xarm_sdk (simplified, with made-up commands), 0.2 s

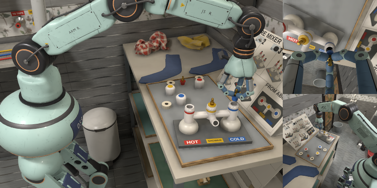R 647 -89 157, -1 1 -100, 100 -4 -1, 9, tips 0 -12 132, 11 6 132, -11 6 132. Base. Camera 366 -806 645, -4 84 -54, 100 1 -6
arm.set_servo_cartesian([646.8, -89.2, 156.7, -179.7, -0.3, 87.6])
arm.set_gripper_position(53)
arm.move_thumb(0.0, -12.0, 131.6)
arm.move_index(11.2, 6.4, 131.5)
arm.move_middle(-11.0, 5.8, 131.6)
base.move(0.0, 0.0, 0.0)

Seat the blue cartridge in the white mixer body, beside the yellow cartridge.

arm.set_servo_cartesian([646.8, -89.0, 154.9, -179.7, -0.3, 87.6])
arm.set_gripper_position(0)
arm.move_thumb(0.0, -7.1, 128.4)
arm.move_index(3.1, 1.9, 126.1)
arm.move_middle(-2.6, 1.7, 126.0)
